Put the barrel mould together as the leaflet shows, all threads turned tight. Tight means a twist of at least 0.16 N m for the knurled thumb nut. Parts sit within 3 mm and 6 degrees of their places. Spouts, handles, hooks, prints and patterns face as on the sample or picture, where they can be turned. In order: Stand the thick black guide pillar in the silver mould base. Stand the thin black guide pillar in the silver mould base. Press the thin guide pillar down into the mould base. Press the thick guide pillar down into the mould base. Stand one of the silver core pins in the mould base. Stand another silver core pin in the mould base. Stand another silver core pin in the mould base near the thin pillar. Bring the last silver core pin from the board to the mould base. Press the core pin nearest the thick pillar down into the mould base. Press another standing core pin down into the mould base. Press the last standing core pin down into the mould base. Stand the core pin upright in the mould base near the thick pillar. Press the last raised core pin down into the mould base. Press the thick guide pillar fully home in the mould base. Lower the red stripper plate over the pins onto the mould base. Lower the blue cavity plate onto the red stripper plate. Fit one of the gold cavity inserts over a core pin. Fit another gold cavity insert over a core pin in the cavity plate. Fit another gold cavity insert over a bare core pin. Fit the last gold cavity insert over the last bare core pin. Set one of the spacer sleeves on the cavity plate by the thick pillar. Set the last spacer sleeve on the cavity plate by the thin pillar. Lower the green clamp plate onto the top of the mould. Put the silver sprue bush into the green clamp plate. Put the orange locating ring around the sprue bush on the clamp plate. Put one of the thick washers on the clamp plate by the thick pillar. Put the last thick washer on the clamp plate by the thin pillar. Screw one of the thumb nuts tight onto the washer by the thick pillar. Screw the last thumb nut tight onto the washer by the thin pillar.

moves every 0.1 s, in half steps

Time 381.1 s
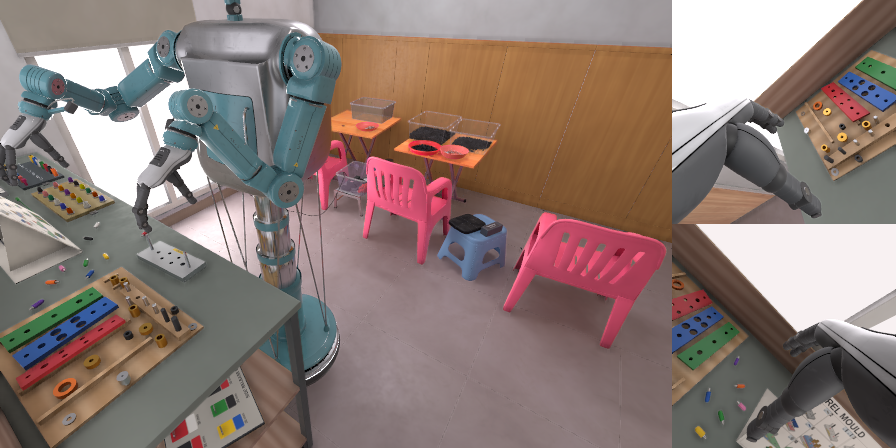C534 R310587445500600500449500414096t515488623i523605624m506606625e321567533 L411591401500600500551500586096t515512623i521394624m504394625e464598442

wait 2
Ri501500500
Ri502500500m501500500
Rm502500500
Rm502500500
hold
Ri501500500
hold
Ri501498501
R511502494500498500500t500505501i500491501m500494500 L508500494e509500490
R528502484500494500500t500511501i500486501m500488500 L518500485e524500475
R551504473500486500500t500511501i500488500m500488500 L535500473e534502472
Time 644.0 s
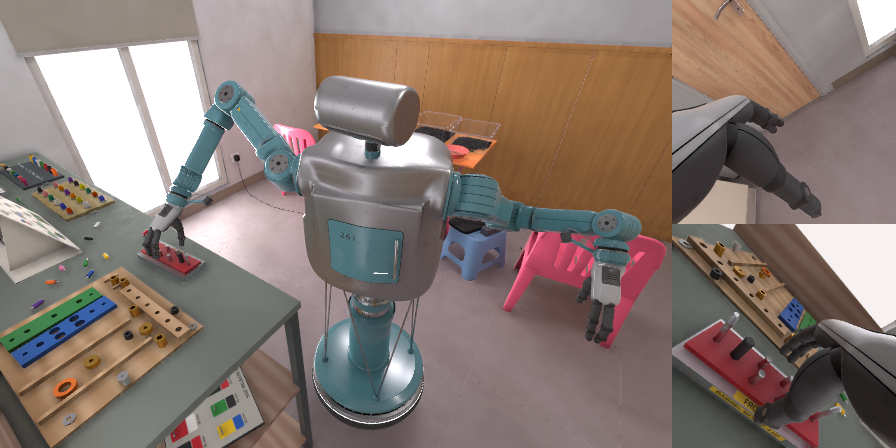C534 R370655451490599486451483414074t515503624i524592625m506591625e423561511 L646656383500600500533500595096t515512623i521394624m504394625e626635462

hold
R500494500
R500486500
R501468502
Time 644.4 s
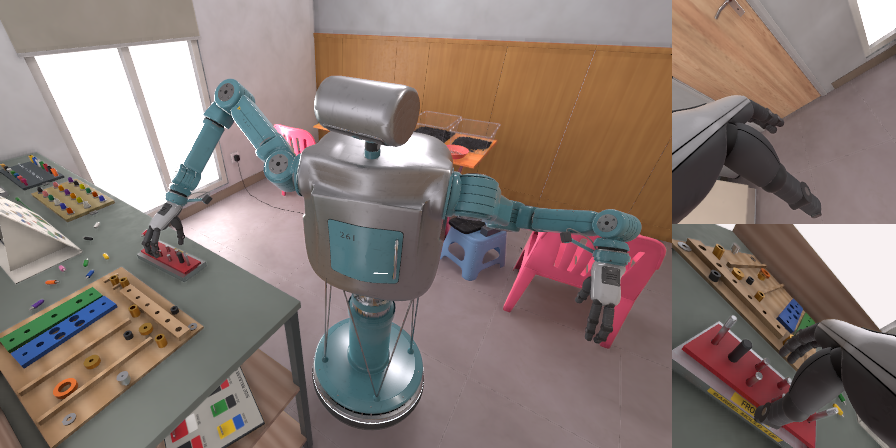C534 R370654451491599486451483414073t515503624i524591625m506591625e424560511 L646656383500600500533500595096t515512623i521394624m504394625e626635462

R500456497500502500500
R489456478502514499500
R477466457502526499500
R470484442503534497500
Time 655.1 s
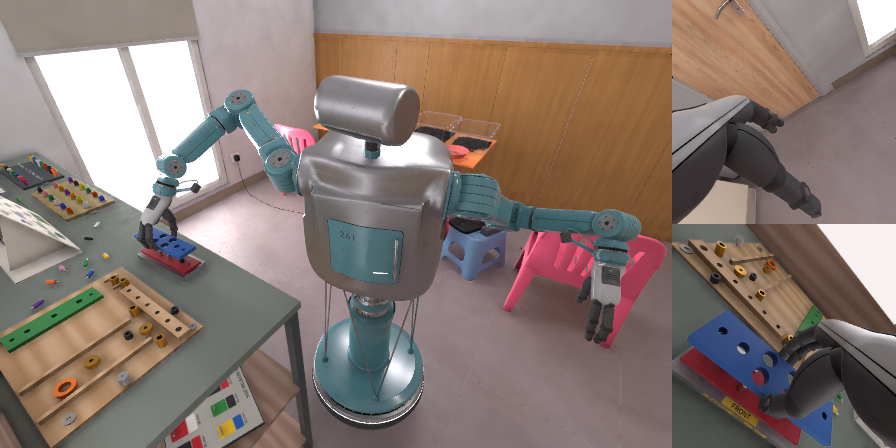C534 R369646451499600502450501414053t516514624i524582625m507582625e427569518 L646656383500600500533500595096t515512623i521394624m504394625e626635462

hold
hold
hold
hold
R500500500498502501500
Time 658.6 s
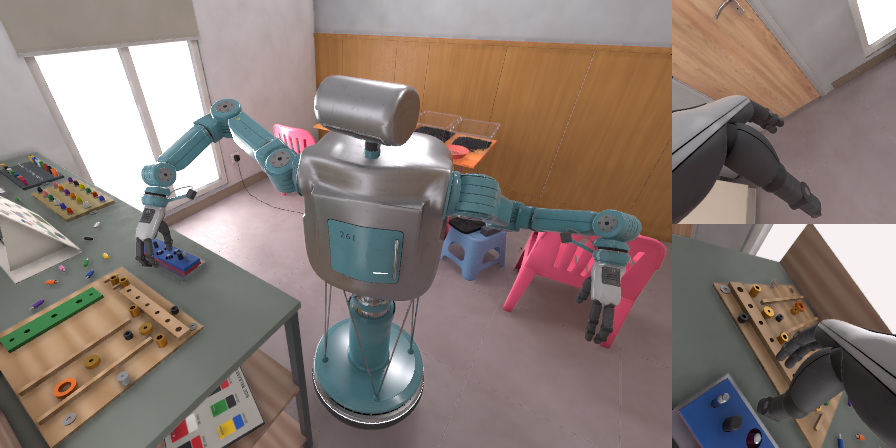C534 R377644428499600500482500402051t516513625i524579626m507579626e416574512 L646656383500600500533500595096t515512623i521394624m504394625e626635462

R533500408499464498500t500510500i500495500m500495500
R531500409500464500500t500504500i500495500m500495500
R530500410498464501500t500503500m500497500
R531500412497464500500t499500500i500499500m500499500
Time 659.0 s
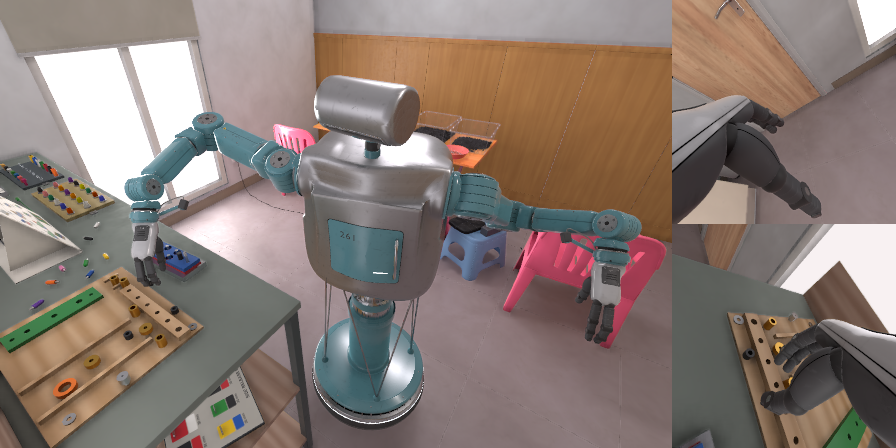C534 R384644408499600500508500400038t516519625i524572626m507573625e404581500 L646656383500600500533500595096t515512623i521394624m504394625e626635462

R532502411499462498500t500506499i499497499m500497499
R533502408500462500500t500502500i500499500m500499500
R533502405500464500500t500506499i500496499m500497499
R533504402499466498500t501512497i500494499m500494498
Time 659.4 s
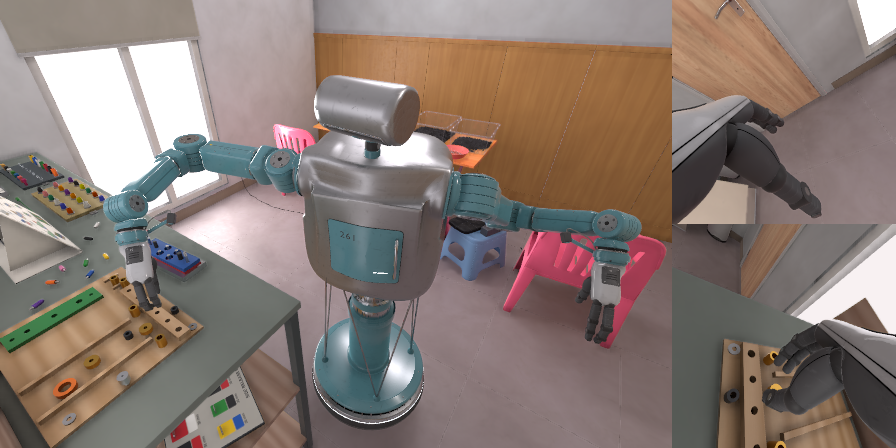C534 R391645388500600499535500406032t515524624i524570625m507571625e394591483 L646656383500600500533500595096t515512623i521394624m504394625e626635462

R531514409500468500500t500499500i500501500m500501500
R527524420498472501500t500497501m500502501
R519532448498480501500i500504501
R509534477500488500500
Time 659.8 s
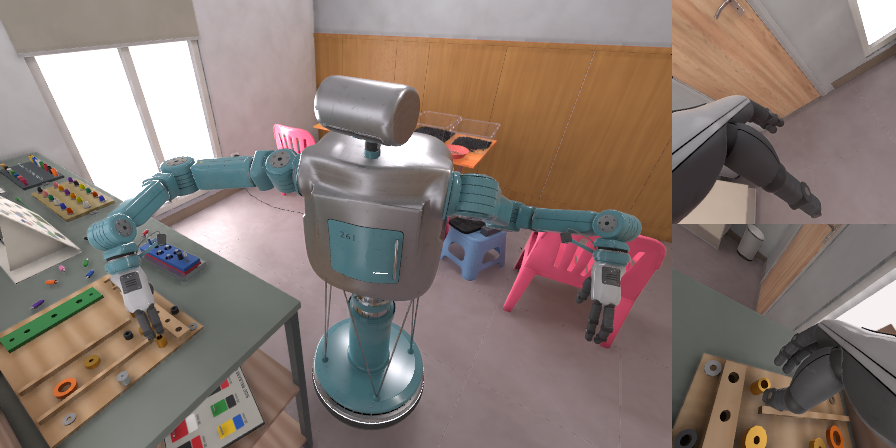C534 R396649374500600499551499414033t515523624i524571625m507571625e390600465 L646656382500600500533500595096t515512623i521394624m504394625e626635462

R502522493t500499500
hold
R500502500
hold
R500502500
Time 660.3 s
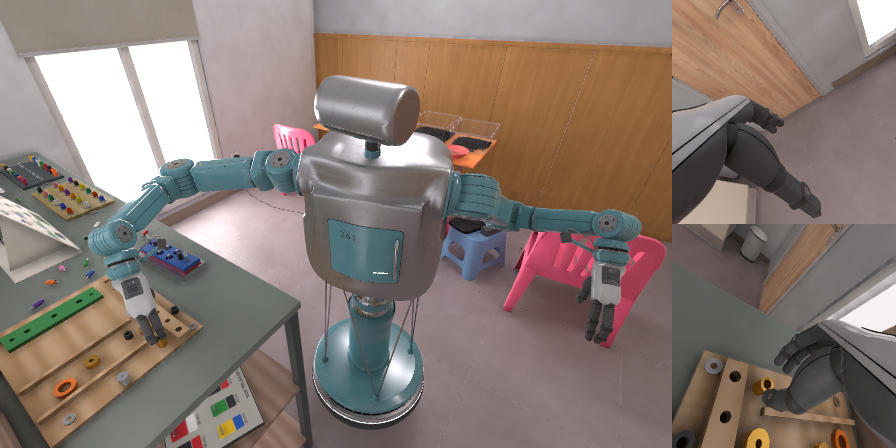C534 R396652374500600499552499415034t515523624i524571625m507571625e390602463 L646656383500600500533500595096t515512623i521394624m504394625e626635462

R500510500499498498500
R500520500
R498526501
R500528500
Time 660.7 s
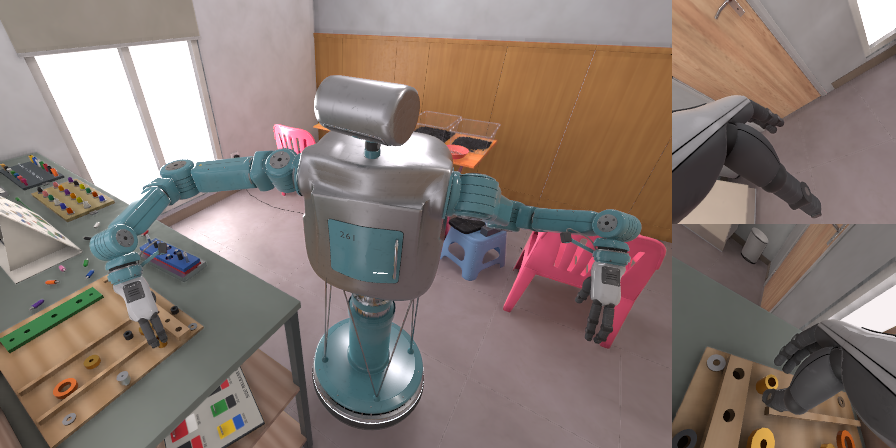C534 R396656374501600499553499415034t515523624i524571625m507571625e390603463 L646656383500600500533500595096t515512623i521394624m504394625e626635462

R500524500
R500516500
R500508500
hold
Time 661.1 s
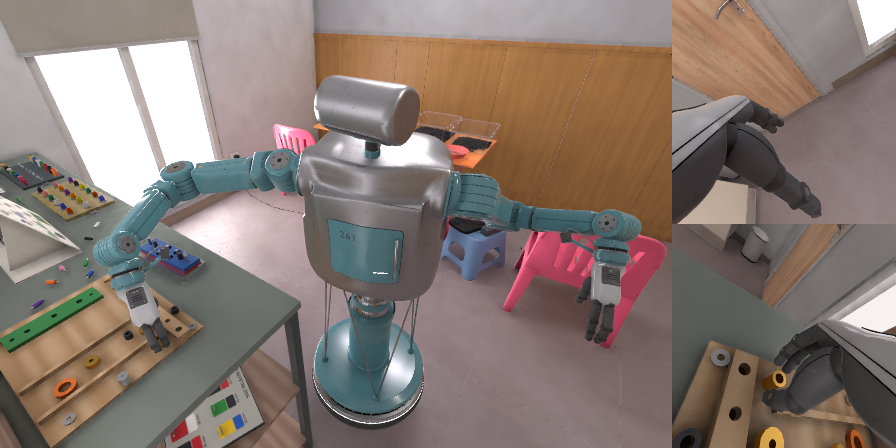C534 R396659374501600499553499415034t515523624i524571625m507571625e390604463 L646656383500600500533500595096t515512623i521394624m504394625e626635462

hold
hold
Rt500505500i500495500m500495500
hold
Rt500505500i500495500m500495500
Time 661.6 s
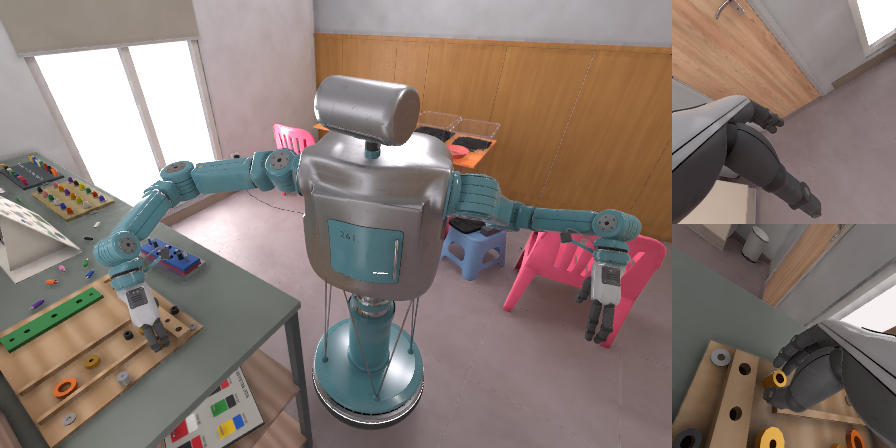C534 R396659374501600499553499415026t515527624i524567625m507567625e390604463 L646656383500600500533500595096t515512623i521394624m504394625e626635462

Rt500504500i500495500m500495500
Rt500504500i500495500m500495500
Rt500504500i500495500m500495500
Rt500504500i500495500m500495500
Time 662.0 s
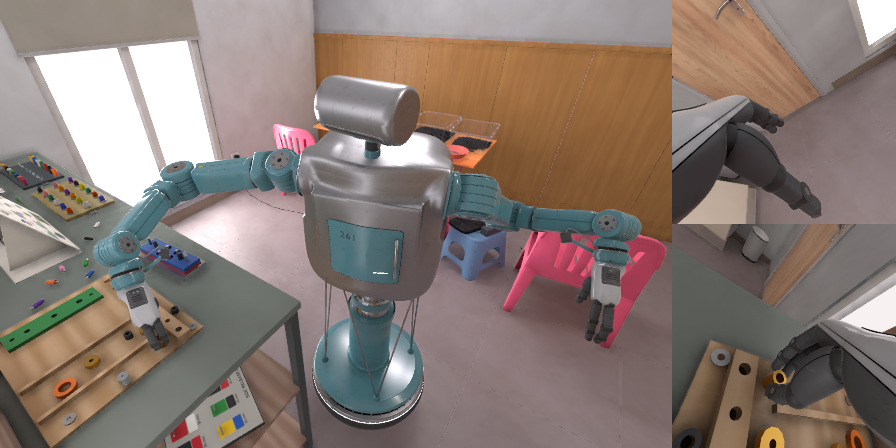C534 R396659374501600499553499415017t516530625i524562626m507562626e390604463 L646656383500600500533500595096t515512623i521394624m504394625e626635462

Rt499500500i500495500m500499500
Ri500494500
Rt500505499i500498499m500497499
Rt501514496i499496498m500493497
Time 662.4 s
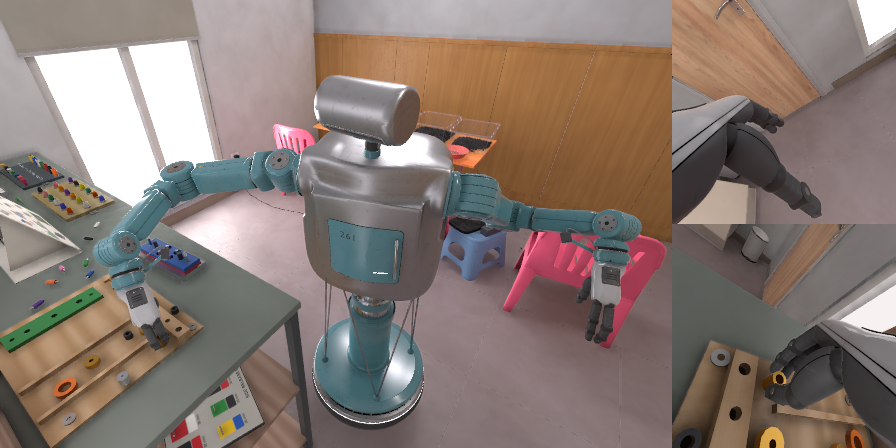C534 R396659374501600499553499415015t515530625i524558626m507561626e390604463 L646656383500600500533500595096t515512623i521394624m504394625e626635462

Rt502515496
Rt502516495i499495498m499493497
Ri499494498m499492497
hold
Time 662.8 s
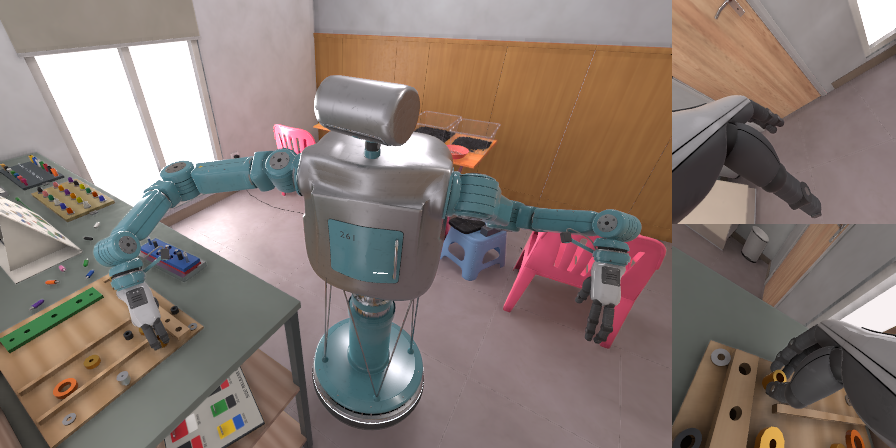C534 R396659374501600499553499415013t516532624i524559625m506561625e390604463 L646656383500600500533500595096t515512623i521394624m504394625e626635462

Ri498493498
hold
R500496500
R500490500
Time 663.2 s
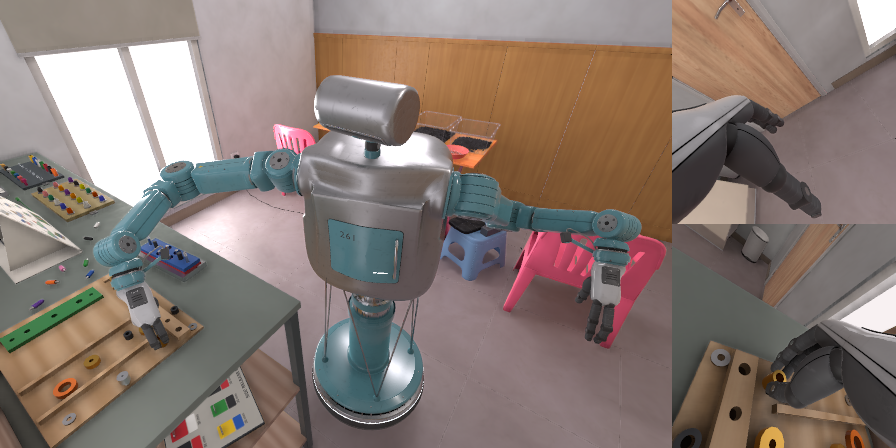C534 R396659374501600499553499415013t516532624i524559626m506560625e390603463 L646656383500600500533500595096t515512623i521394624m504394625e626635462

R498478501500498500500t501516495i499492497
R498462501500496500500m500492496
R496452517498490501500t501517495m500491496
R489448543500480500500
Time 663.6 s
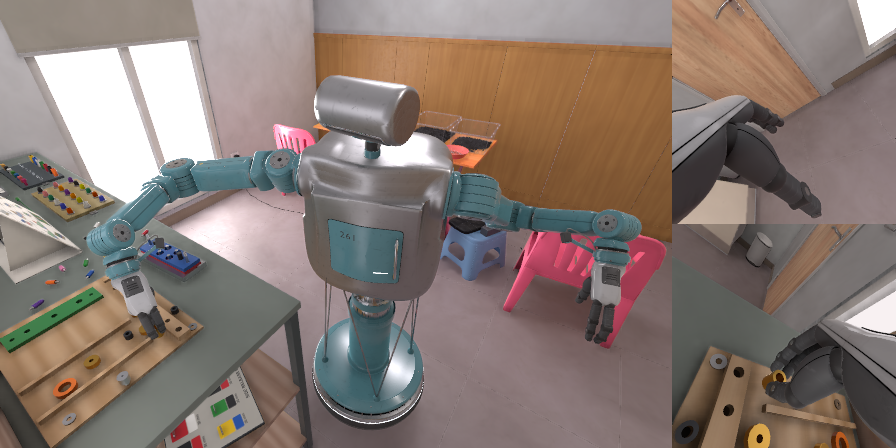C534 R396651376500600499558499418013t516532624i524559625m507560625e390602464 L646656382500600500533500595096t515512623i521394624m504394625e626635462

R481456568500472500500
R477470584500468500500t501518494i498492497
R476484593500466500500t501520493i498491497m499490496
R474492594502464499500
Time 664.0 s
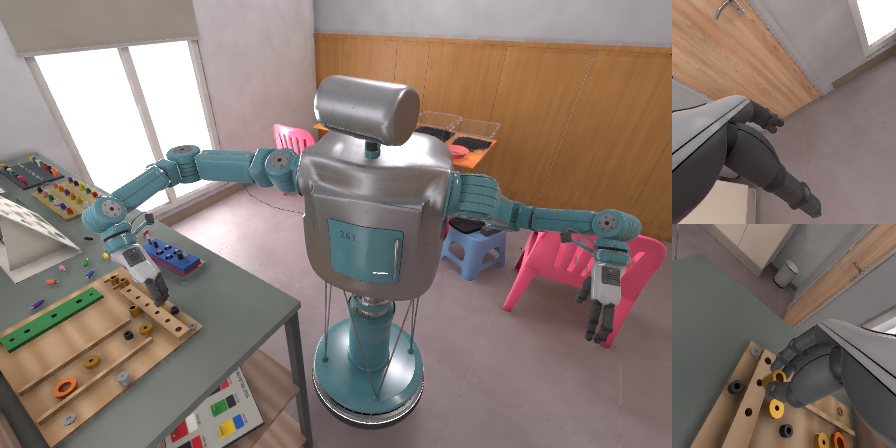C534 R391645394500600498575499434012t516532624i524559625m507560625e391596474 L646656383500600500533500595096t515512623i521394624m504394625e626635462

R475494591502464499500
R476496590502464499500
R478496589500464500500
R476496587500464500500e509486526
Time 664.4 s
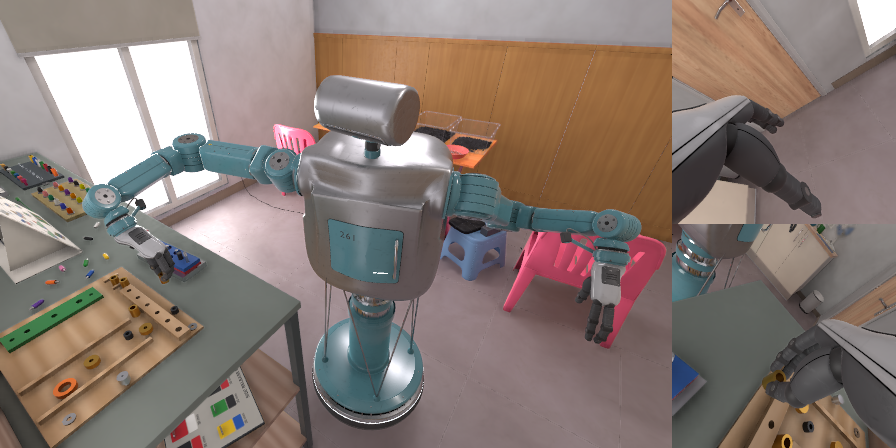C534 R386644413501600498590498457012t516533624i524559625m506560625e394590482 L646656383500600500533500595096t515512623i521394624m504394625e626635462

R475496589502464499500e509490524
R475496589502464499500e512492527
R476496593501464502500e513488528
R474496597501464502500e512482524
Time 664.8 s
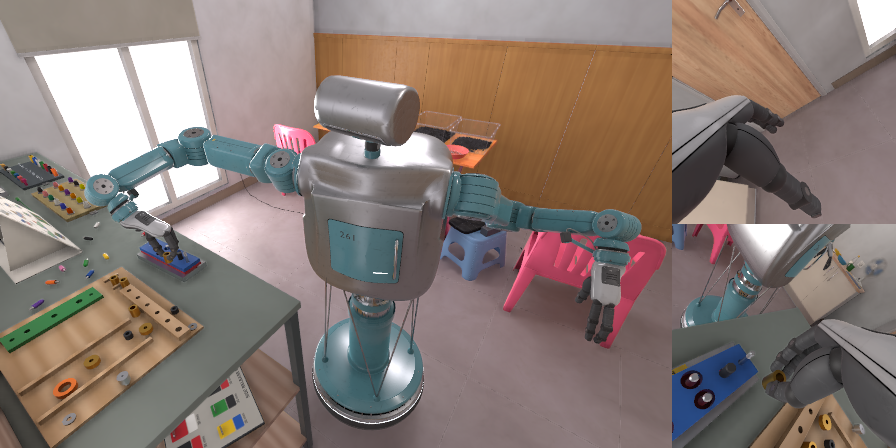C534 R380643433501600498598498482012t516533624i524559625m506560625e396588488 L646656383500600500533500595096t515512623i521394624m504394625e626635462

R474500594503466500500e514482523
R477506584502470499500e511490519
R483514567500476500500e507494515
R487524544501484502500e504498507
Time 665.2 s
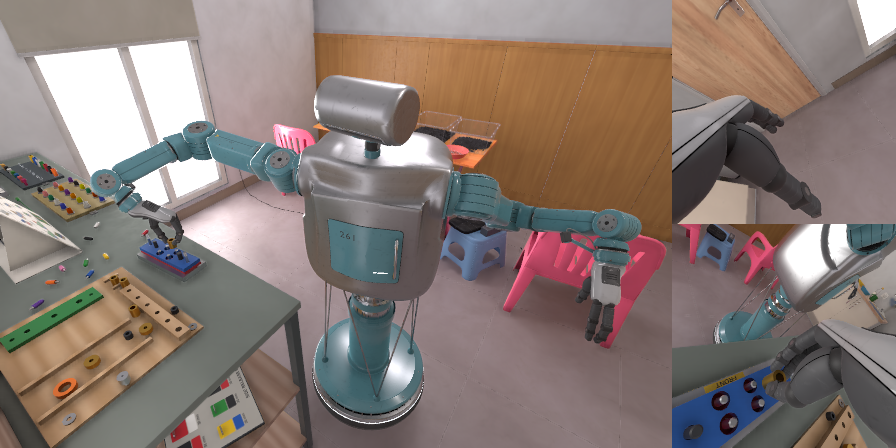C534 R376645449502600499600498502012t516533624i524559625m506560625e399585493 L646656383500600500533500595096t515512623i521394624m504394625e626635462

R494522521503492500500e502496499
R498512507e499502498
hold
hold
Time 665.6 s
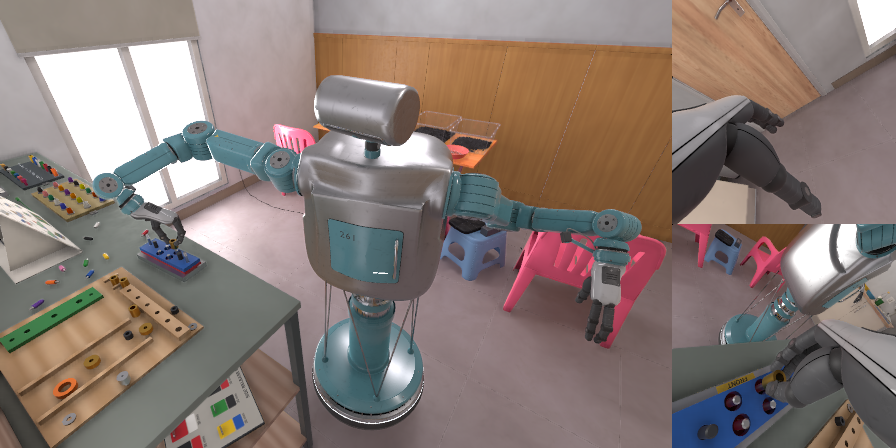C534 R375647451502600500600498504012t516533624i524559625m506560625e399585493 L646656383500600500533500595096t515512623i521394624m504394625e626635462

hold
R498506501493500498500
R498510504487500497500
R499512506485500497500
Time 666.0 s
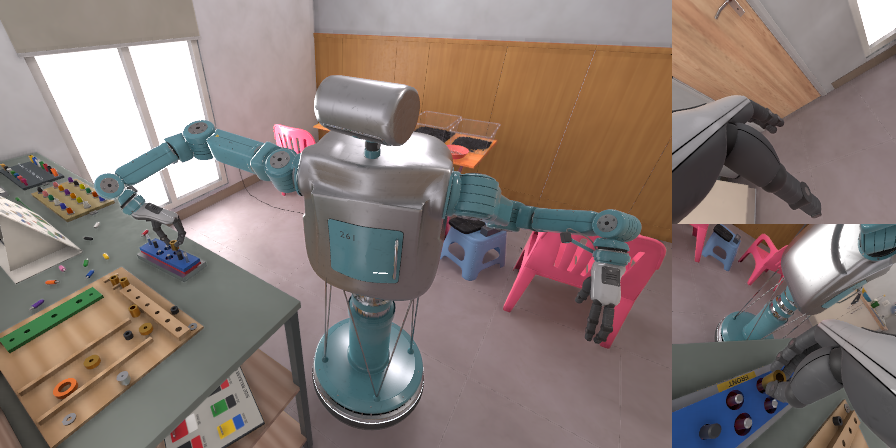C534 R375649451504600494600497504012t516533624i524559625m506560625e399585493 L646656383500600500533500595096t515512623i521394624m504394625e626635462

R500512503487500497500
R500512503490500498500
R498512501493500498500
R500510500496500498500
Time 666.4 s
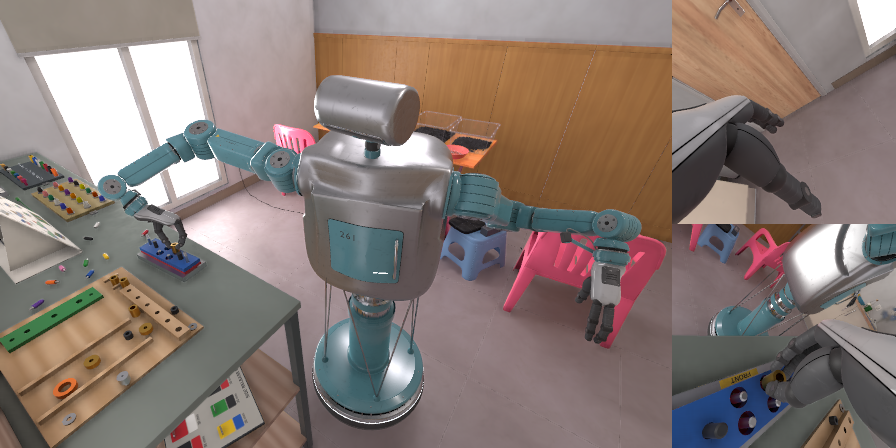C534 R375651452505599487600495504012t516533624i524559625m506560625e400585495 L646656383500600500533500595096t515512623i521394624m504394625e626635462

R500508500
R500506500
hold
R500500503
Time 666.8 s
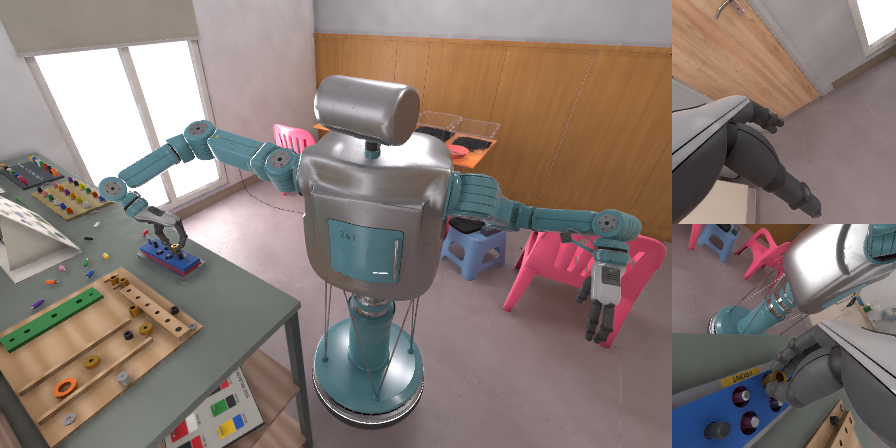C534 R375652452506599487600495504012t516533624i524559625m506560625e400585494 L646656383500600500533500595096t515512623i521394624m504394625e626635462

hold
R499500506
hold
R498502501504500502500
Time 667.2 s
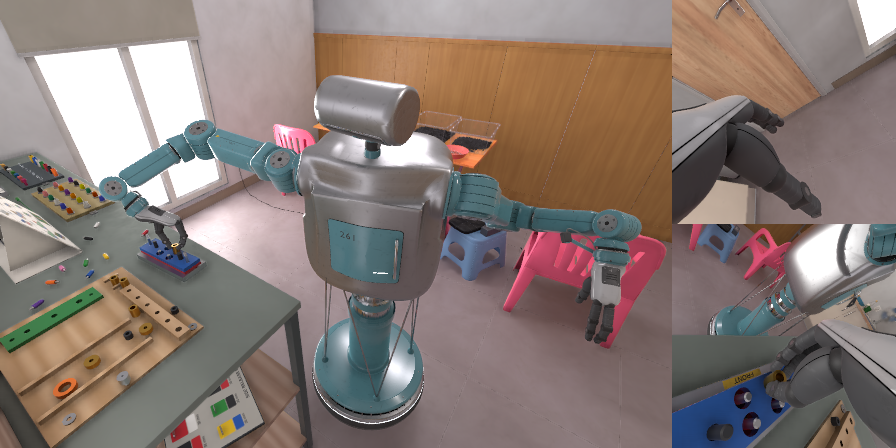C534 R375652452506599487600495504012t516533624i524559625m506560625e400585495 L646656383500600500532500595096t515512623i521394624m504394625e626635462

R500506497508500504500
R501508494511500504500
R502510493514500504500
R502510493513500503500
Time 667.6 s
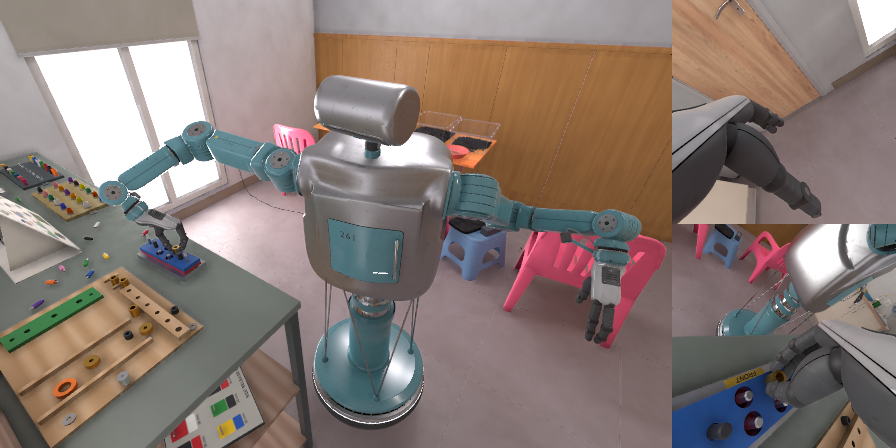C534 R375654452503600495600497504012t516533624i524559625m506560625e399586493 L646656383500600500533500595096t515512623i521394624m504394625e626635462

R501508494510500502500
R500506497
hold
hold
Rt500510497i499495498m500495498
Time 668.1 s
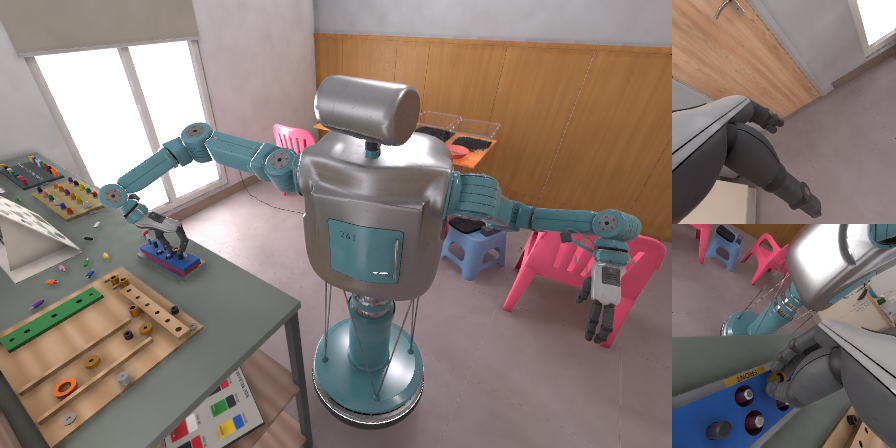C534 R375655451502600499600498504012t516533624i524559625m506560625e398586492 L646656383500600500533500595096t515512623i521394624m504394625e626635462

R500500500t501500500i500499500m500499500
Rt500499500i500501500m500501500
Rt500499500i500502500m500502500
R500498500t500499500i500503500m500503500
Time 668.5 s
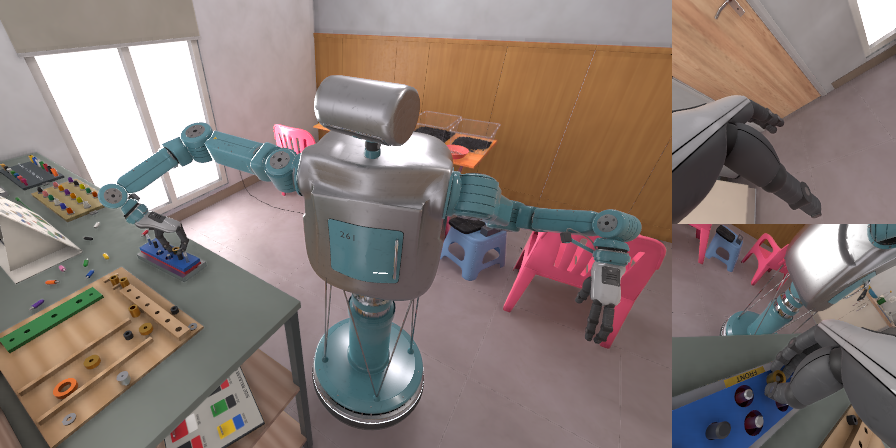C534 R375655451502600499600498504015t516530625i524560626m506561626e398586492 L646656383500600500533500595096t515512623i521394624m504394625e626635462

R500494500t500498500i500503500m500503500
R499478498500502500500t499492500i500509500m500509500
R499460493500506500500i500509500
R497448471500516500500
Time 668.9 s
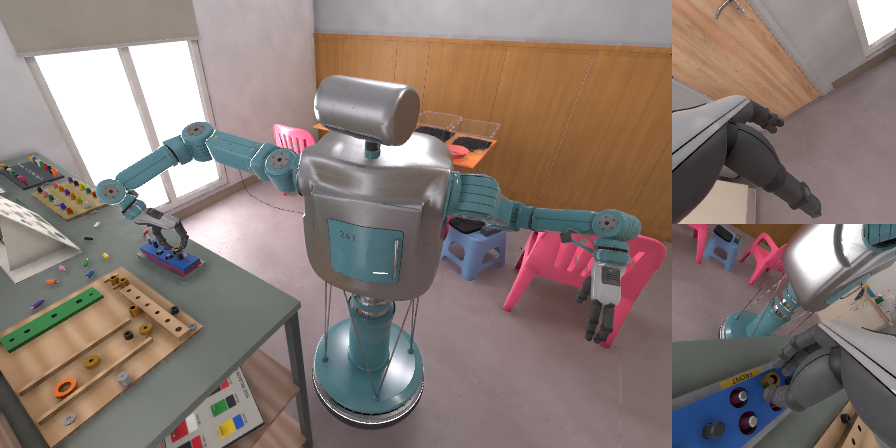C534 R375650450502600499600498502029t515525625i524568625m506569626e399585492 L646656383500600500533500595096t515512623i521394624m504394625e626635462

R495450447500524500500
R491466424502530499500
R488482411500534500500
R487494407501536502500
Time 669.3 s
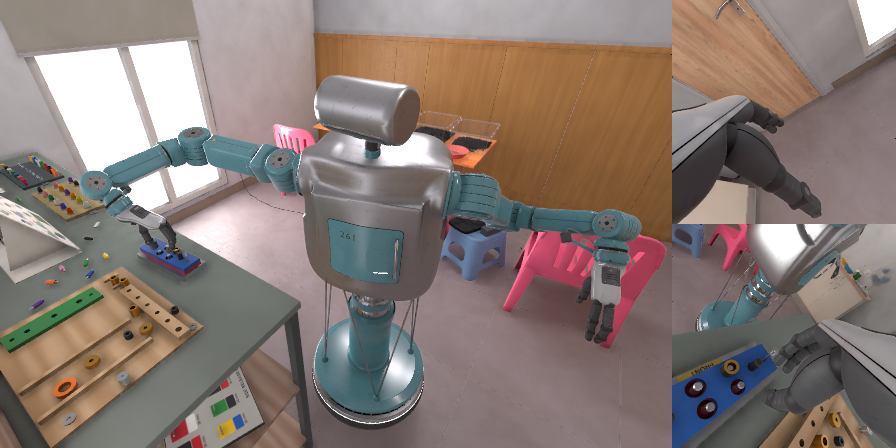C534 R374642436502600499598498481034t515522625i524571626m506572626e396588487 L646656383500600500532500595096t515512623i521394624m504394625e626635462

R490498410501536502500
R490500410500536500500
R490502410498536501500
R489504408498536501500
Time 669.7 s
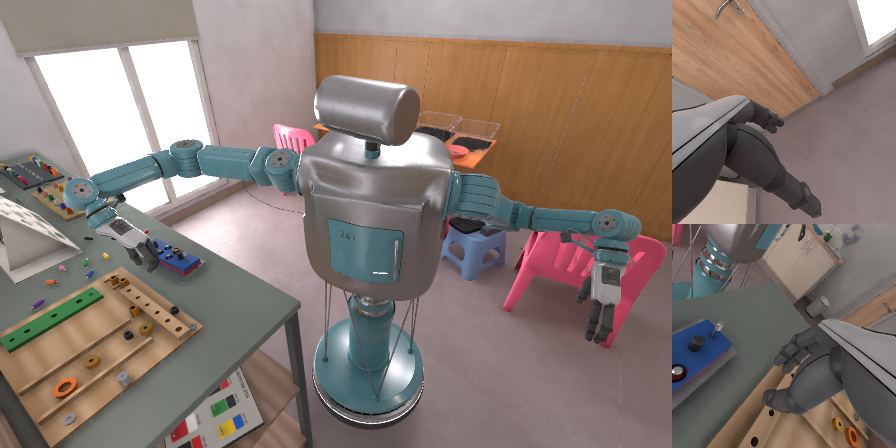C534 R371642416501600500590499456034t515522625i524571626m506572626e392594477 L646656383500600500533500595096t515512623i521394624m504394625e626635462

R489508408498534501500
R489522415500532500500
R491536430500528500500
R494540458498520501500
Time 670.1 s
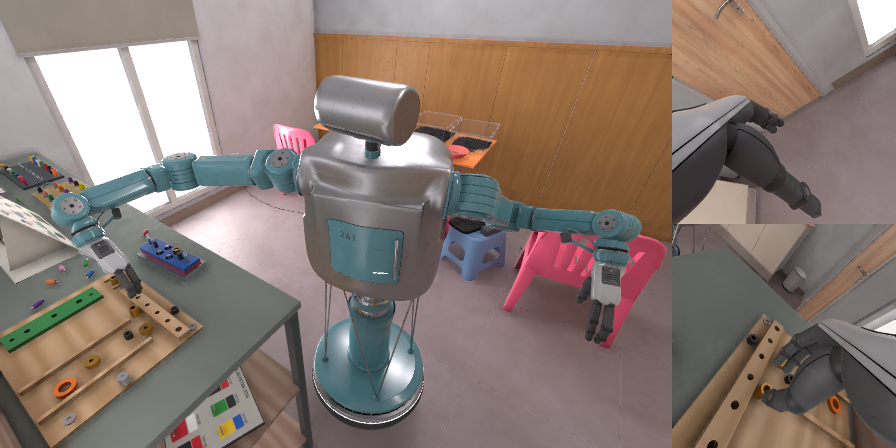C534 R369647399501600500577499436034t515522625i524571626m506572626e390599467 L646656383500600500533500595096t515512623i521394624m504394625e626635462

R497538481500512503500
R499524496
hold
hold
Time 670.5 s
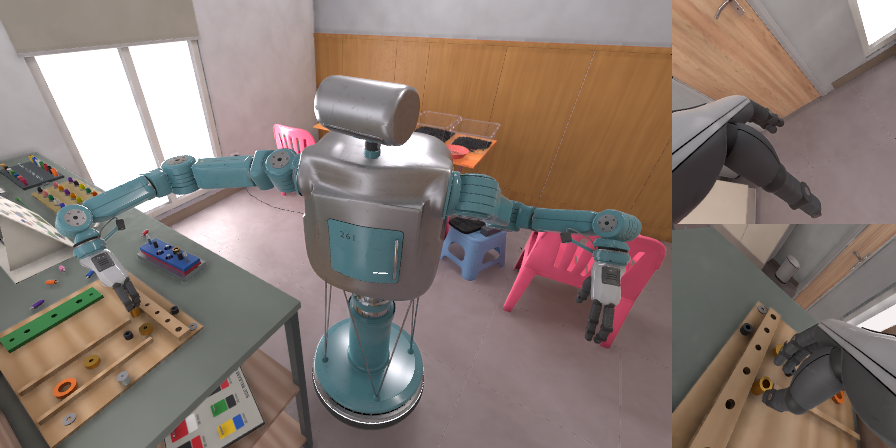C534 R369652396500600500573499432034t515522625i524571626m506572626e390600466 L646656383500600500533500595096t515512623i521394624m504394625e626635462

hold
R500510503
R500522503499500498500
R500528503
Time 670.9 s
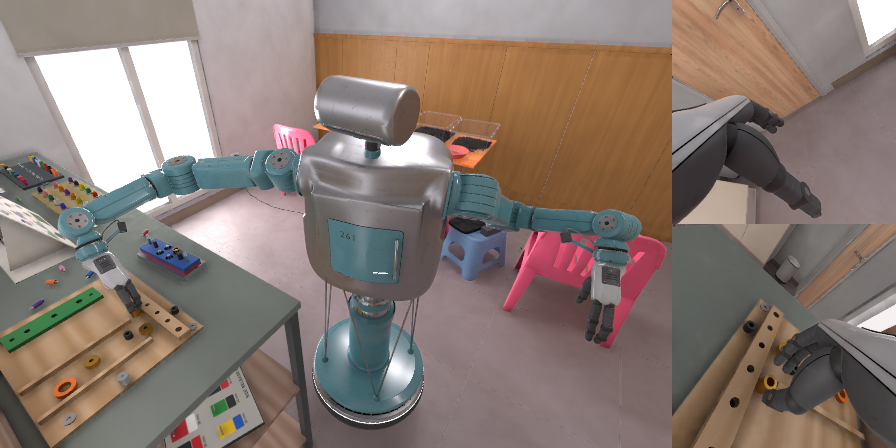C534 R369655397501600499573499432034t515522625i524571626m506572626e390601466 L646656383500600500533500595096t515512623i521394624m504394625e626635462

R501526502
R502522499
R502516499
R500508500
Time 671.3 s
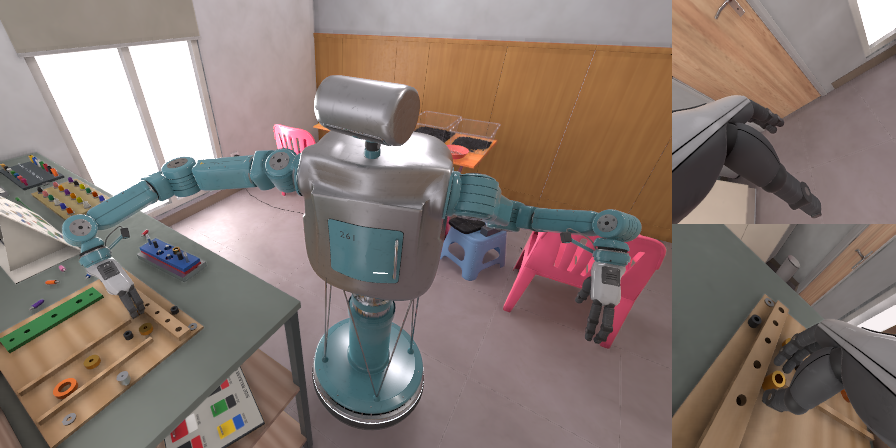C534 R369659396501600499573499432034t515522625i524571626m506572626e390602466 L646656383500600500533500595096t515512623i521394624m504394625e626635462

hold
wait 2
Rt500506500i500494500m500494500
hold
Rt500506500m500494500
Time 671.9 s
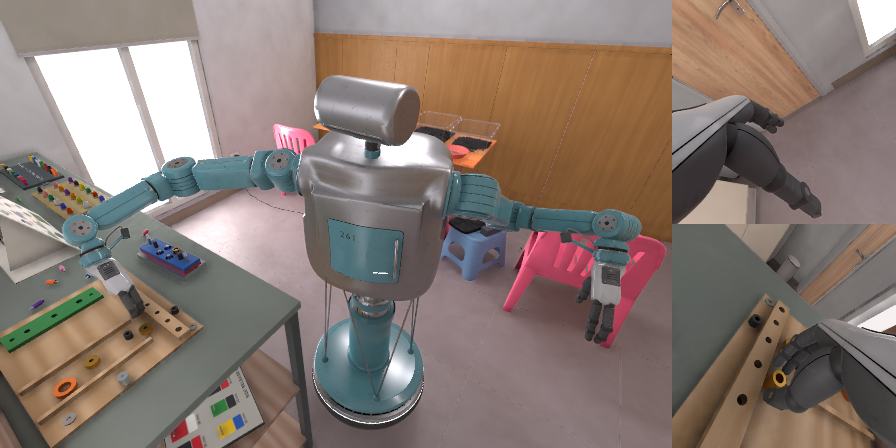C534 R369659397501600499573499432027t515526625i524567626m506568626e390602466 L646656383500600500533500595096t515512623i521394624m504394625e626635462

Rt500505500i499494500m500494500
Rt500505500i500494500m500494500
Ri500494500m500494500
Rt500505500i500494500m500494500
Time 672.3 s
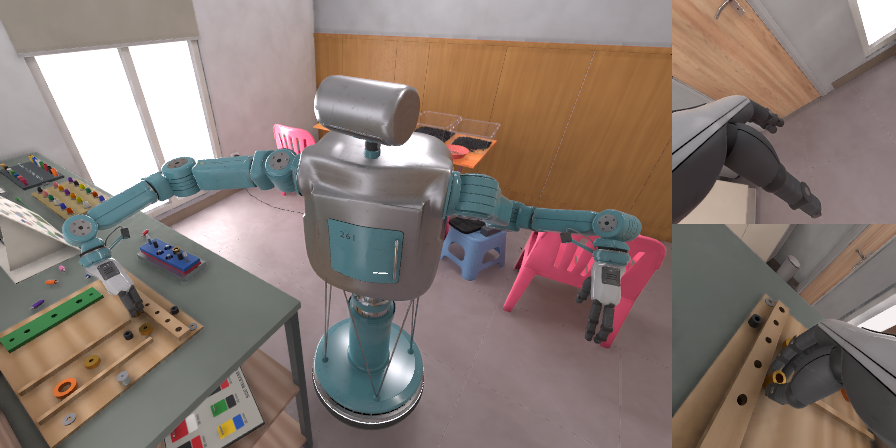C534 R369659397501600499573499432016t515531625i524561626m506562626e390602466 L646656383500600500533500595096t515512623i521394624m504394625e626635462

Rt500500499i500494500m500499499
Rt500506498i499497499m500496498
Rt501515495i499495497m500493496
Rt502522493i498493497m499491496
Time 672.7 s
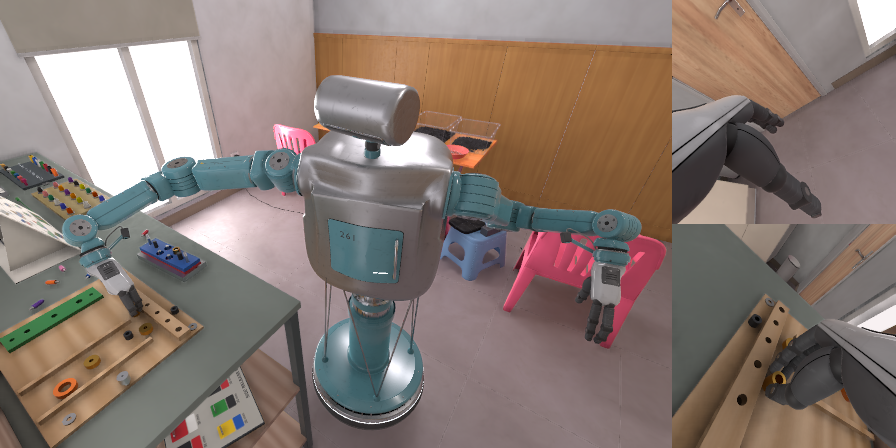C534 R369659397501600499573499432014t515531624i524559626m507560626e390602466 L646656383500600500533500595096t515512623i521394624m504394625e626635462

Rt502517495i499494498m499493497
Rm499492497
Rt501514496
Ri498493497
